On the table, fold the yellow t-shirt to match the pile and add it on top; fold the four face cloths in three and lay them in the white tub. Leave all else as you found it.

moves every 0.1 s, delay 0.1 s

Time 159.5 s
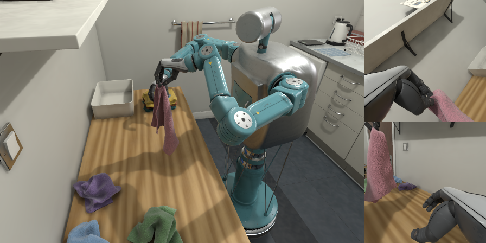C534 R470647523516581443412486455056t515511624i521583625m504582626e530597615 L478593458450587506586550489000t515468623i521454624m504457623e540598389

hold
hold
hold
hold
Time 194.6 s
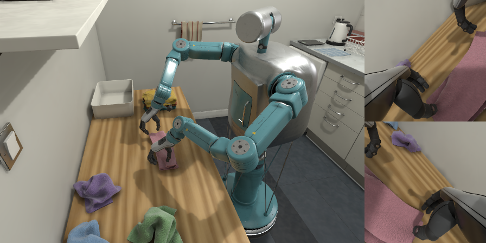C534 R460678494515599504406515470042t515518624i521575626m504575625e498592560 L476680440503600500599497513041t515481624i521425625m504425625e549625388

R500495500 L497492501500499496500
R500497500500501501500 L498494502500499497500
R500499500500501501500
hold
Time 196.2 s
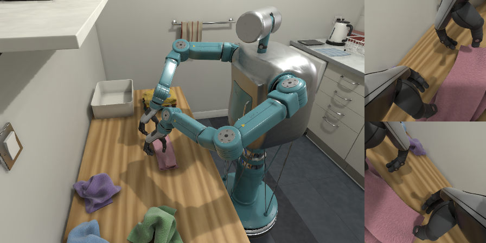C534 R459679492515599507410517460042t515518624i521575626m504575625e498592559 L471679453516599501599484503041t515481624i521425625m504425625e539623400

R500509500500499499500 L499508503500501499500
Re500500497 L500505501
R500502500
hold
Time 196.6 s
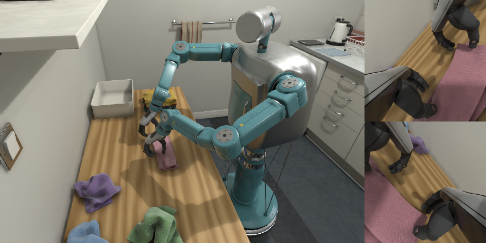C534 R459682492516598507411518459042t515518624i521575626m504575625e498594557 L470682454517598500598483501041t515481624i521425625m504425625e538625402

hold
R500501499 L500502501
R500503499 L500504501
R500505499 L500506501
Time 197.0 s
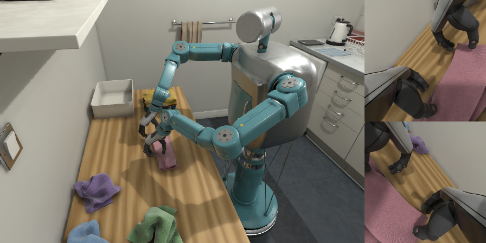C534 R459683492516598507410518459042t515518624i521575626m504575625e498594557 L470683454517598500598483501041t515481624i521425625m504425625e538625403

R500506498 L500507501
R500507498 L501508501e499501500
R500507498 L501507501
R500506499500499501500 L500505501
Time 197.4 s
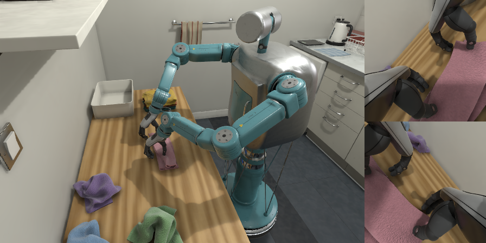C534 R459685491516598507410518459042t515518624i521575626m504575625e498596556 L471686455517598500598483501041t515481624i521425625m504425625e538626403

R500504499 L500504501
R501502500500500500500
hold
R500500500
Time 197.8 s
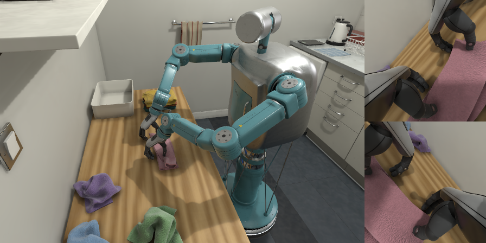C534 R459687491516599507411517459042t515518624i521575626m504575625e498597555 L471687455517598500598483501041t515481624i521425625m504425625e538626403

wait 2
R500501500 L501501500
R500502500 L501502500
R500503500 L500503500
R501503500 L500503500
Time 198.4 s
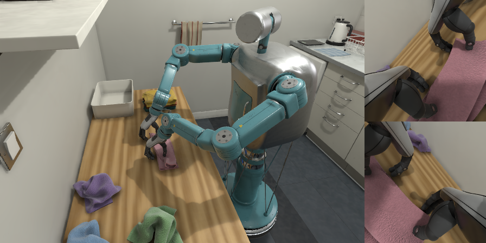C534 R459687491516599507411517459042t515518624i521575626m504575625e498598555 L471687455517598500598483501041t515481624i521425625m504425625e538626403

R501503500
R501503500
L501502500t501501500
R500503501
hold
L500502500t500501501
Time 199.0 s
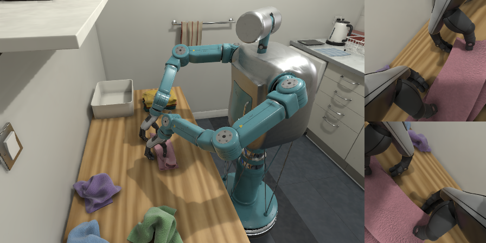C534 R459688491515599507411517459042t515518624i521574625m504575625e498598555 L471688455517599500599483501041t515481624i521425625m504425625e539627403

hold
Ri500501500
Rt500502500i500497500m500498500 Lt500497500i500502500m500503500
Rt500505500i500495500m500495500 Lt500494500i500504500m500505500
Lm500505500
Rt500505500i500495500m500495500 Lt500494499i500504500m500505500
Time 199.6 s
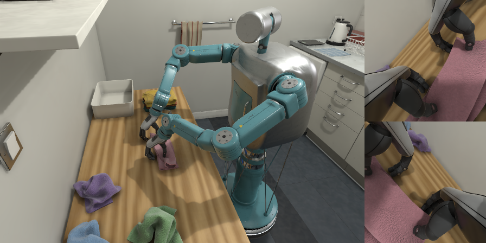C534 R459688491515599507411517459037t515520624i521571625m504572625e498598555 L471688455517599501599483501036t515479625i521427625m504428625e539627404

Rt500505500i500495500m500496500 Lt500494499i500504500m500505500
R500502500i500495500m500495500 Lt500494499i500504500m500505500
Rt500505500i500495500m500495500 Lt500495500i500504500m500505500
Rt500506500i500495500m500495500 Li500504500m500505500
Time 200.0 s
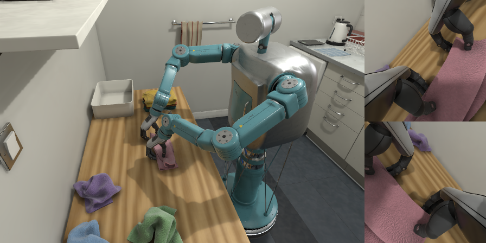C534 R459688491516598507411517459029t515522625i521565625m504566625e498598555 L471688455518598500598482501027t515475624i521432625m504434625e539627404

Rt500506500i500494500m500495500 Lt500495500i500504500m500505500
Rt501507500i500494500m500495500 L499502500t500494500i500504500m500505500
Rt501503499i500494500m500495500 Lt500493500i500505500m500505500
Ri500494500m500495500 Lt501498499i500505500m500506500
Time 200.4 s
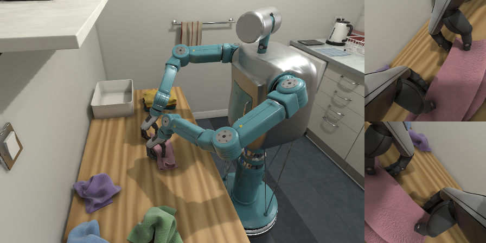C534 R459688491516598507411517459019t515525625i521559626m504560625e498598555 L471688455518598500598482501020t514473625i521437625m504440626e538627404

Ri500494500m500495500 Li500505500m500506499
Ri500493500m500495500 L500503499i500505500m500506499
Ri500493499m500495500 Li500505500m500506500
R500503500i500494498m500495500 L500502500i500506500m500506500
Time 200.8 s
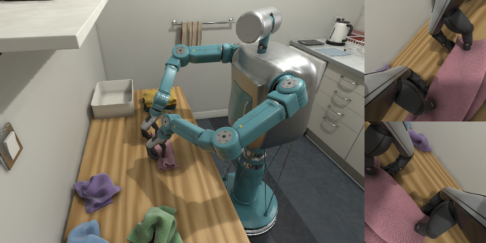C534 R459688491516598507411517459014t515524624i521552626m504554625e498598555 L471688455517598500598483501015t515474625i521442626m504445626e539627404

Rm500495500 Li500506500m500506499
Rm500495500 Li500507499m500506499
Rt502518496i499491496m500496497 Li500507498
Rt503533489i497481491m501491494 L500503500t501483496i499511496m501506497
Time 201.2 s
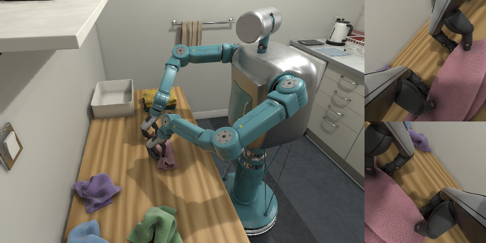C534 R459688491516598507411517459010t515524624i521549625m504549626e498598555 L471688455517598500598483501010t515474625i521448626m504451626e538627404

R500503501t505544481i496474485m501488492 Lt503467488i498520490m501511493
Lt505457480i497526485m501514491
Ri496474485m501487493
Rt505539481m500486492 Lt505460481
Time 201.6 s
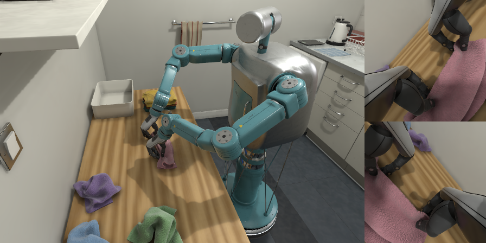C534 R459688491516599507411517459002t515530624i521547625m505549625e498598555 L471688455517598501598483501002t515470624i521453624m506452626e538627404

Rt505540481m501485492 Lt505460481i497525486m500515491
Ri496474484 Lt505460481
Rt506541480 Lt505459480i497526485
Li496526484
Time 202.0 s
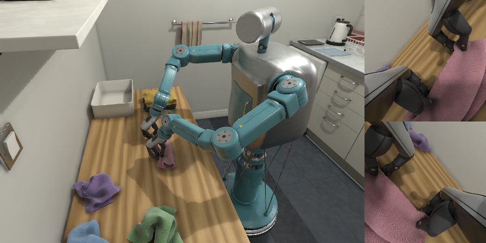C534 R459688491516599507411517459002t515531624i521547625m503548625e498598555 L471688455517598501598483501002t515469624i521453625m504452626e538627404

Rt506541480
hold
R500504501
hold
R500503501
hold
L501503499
hold
hold
L500503499
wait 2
R501497501500500501500 L501498499499500501500
R502490501500500502500 L501491499499500502500
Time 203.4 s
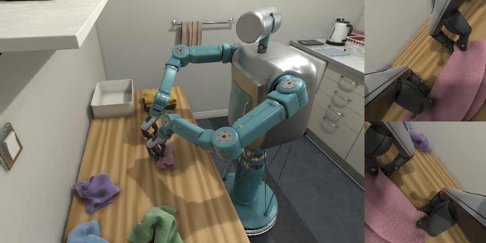C534 R459688491516599507411517459002t515531624i521547625m503548625e498599555 L471688455517598501598483501001t515469624i521453625m504452626e539627404

R502483501499500503500 L501484499500501503500
R502477501498500504500 L501479499500501504500
R501475501498500504500 L501477499500500505500
R500475501498500504500e501483507 L500476499500500505500
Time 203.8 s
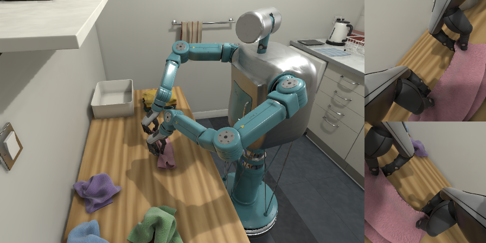C534 R460680491511599505410512458001t515531624i521548625m503547625e498594559 L471681455512599500599488501001t515468624i521453625m504452626e539625401

R500475500498500504500 L499476500500500505500
R500474501498500505500 L499476499499500505500
R500475501498500505500 L498476499499500505500
R499475500498500505500 L497475499500500505500
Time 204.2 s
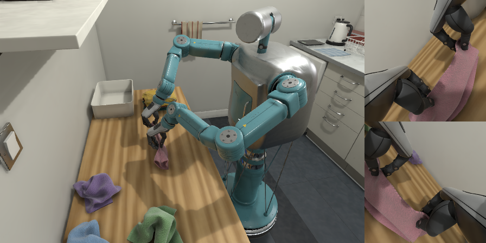C534 R460669491504600502409504458001t515531624i521548625m503547625e499588563 L471671455504600499600496501001t515468624i521453625m504452626e540622398

R499475499498500504500 L497476499500500505500e499488494
R499476500498500504500 L496477499500500505500
R499477500498500504500 L495477499500500505500
R498476500498500505500e503488505 L495477499500500505500
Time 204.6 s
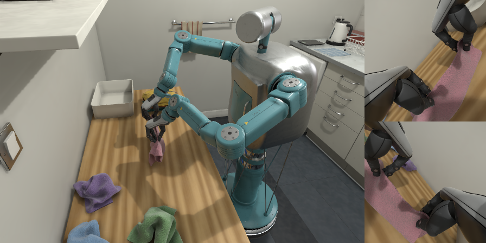C534 R459659491497600499409497458001t515531624i521548625m503547625e500583567 L469660454497600500600503501001t515468624i522452625m504451626e539617396

R496476500498500504500e504485505 L494477498500500505500
R494477499498500504500 L493478498500500504500
R492477498498500504500 L490477498500500504500
R490479498499500503500m502485491 L489478497500500504500
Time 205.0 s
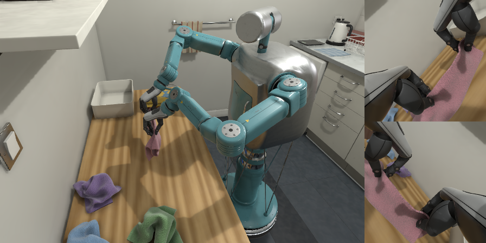C534 R457648490490599496410490458001t515532624i521548625m503548625e502577569 L466650454490599500599510501001t515468624i522452625m504451626e539614395

R488478498498500503500 L488479497500500504500
R488478497498500504500 L487479497500500504500
R490483498499500503500 L489484498500500504500
R493489499499500502500 L493489499
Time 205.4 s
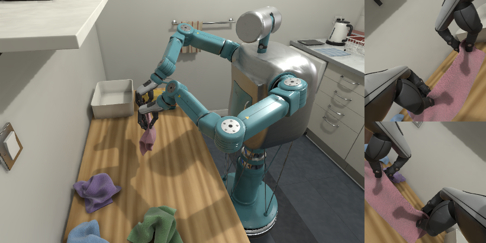C534 R452639489486599494410484459001t515532624i522548625m504548626e502574570 L460641452484599500599516501001t515468624i522452625m504451626e537610395

R496494499 L496494499
L499498500500500501500
L500500500
hold
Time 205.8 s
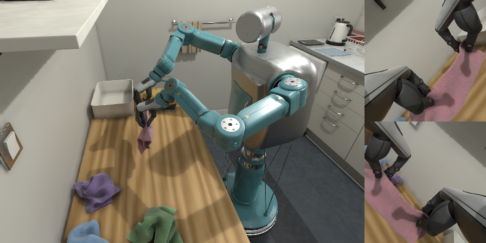C534 R450637489484599493410483459001t515532624i522548625m504548626e503573570 L459639452482598500598518501001t515468624i522452625m504451626e537609396

hold
hold
hold
hold
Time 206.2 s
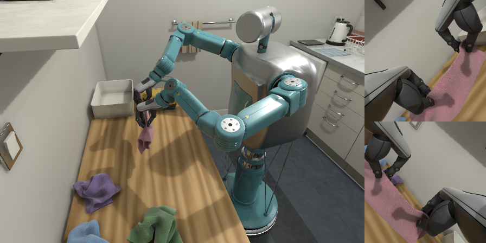C534 R450637489484599493410483459001t515532624i522548625m504548626e503573570 L459639452482598500598518501001t515468624i522452625m504451626e537609396

hold
hold
hold
hold
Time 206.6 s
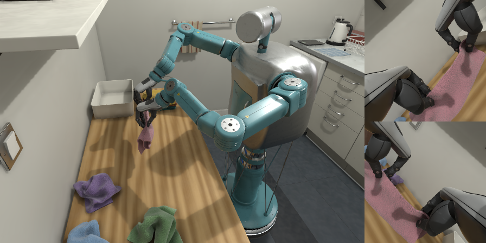C534 R450637489484599493410483459001t515532624i522548625m504548626e503574570 L459639452482598500598518501001t515468624i522452625m504451626e537609396

hold
hold
hold
hold
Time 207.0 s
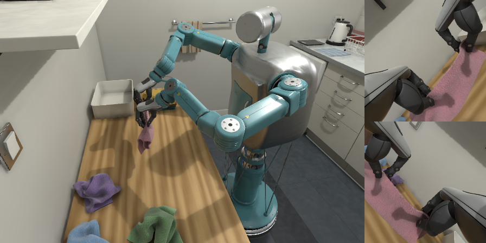C534 R450637489484599493410483459001t515532624i522548625m504548626e503574570 L459639452482598500598518501001t515468624i522452625m504451626e537609396

hold
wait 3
R500496500 L500495500
R500490500e502493499 L499490500
R499485500500500501500e503490499 L499485500
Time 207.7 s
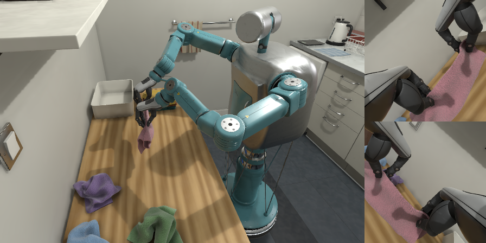C534 R450636489484599493410483459001t515532624i522548625m504548626e503573570 L459638452482598500598518501001t515468624i522452625m504451626e537609396

R499483500e504490500 L499483500500500499500e497487501
R499485500 L499485500
R499488500 L499489500
R500495499 L499495500
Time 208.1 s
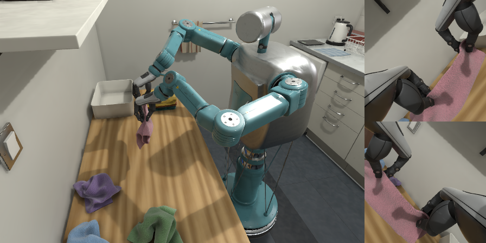C534 R450629489484598493411482459001t515532624i522548625m504548626e504569570 L458631452483599500599517501001t515468624i522452625m504451626e535604396

hold
R500500500
hold
hold
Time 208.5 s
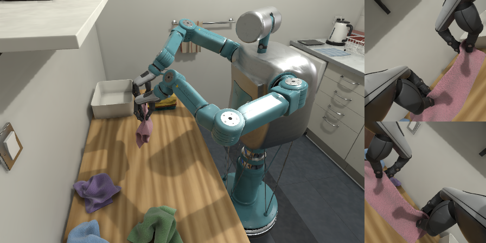C534 R450629489484598493411482459001t515532624i522548625m504548626e504569570 L458631452483599500599517501001t515468624i522452625m504451626e535604396

B500499500
B501493500
B503485500
B504477500
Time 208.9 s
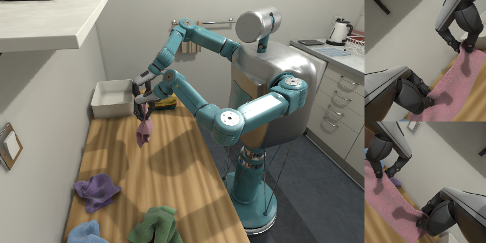C534 R449628490483598493411482459001t515532624i522548625m504548626e504569571 L458630453483599500599517501001t515468624i522452625m504451626e535604397

B505470500
B506463500
B508456500
L500500501 B509451500
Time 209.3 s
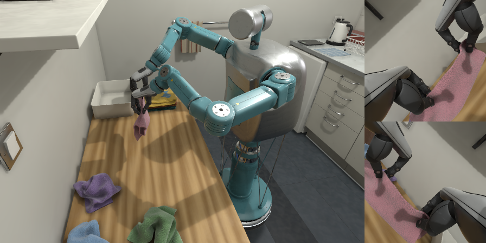C534 R444628504484598493411482459001t515532624i522548625m504548626e499569583 L452630467483599500599517501001t515468624i522452625m504451626e530604409

B509446501
B510441501
B511438500
B511435500
